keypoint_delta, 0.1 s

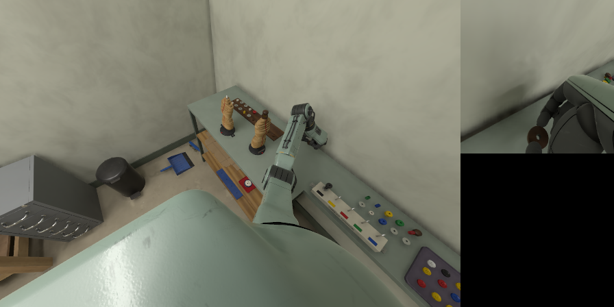R 453 678 545, 7 98 16, 90 0 -43, 14, tips 23 32 130, 23 77 131, 8 53 82, -13 50 73. Base. Head 55 55. Camera 738, 0 82 57, 100 0 0

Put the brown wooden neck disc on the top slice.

R459463518497500495491500506t500502498i501496499m500500499r500500500 B500500500
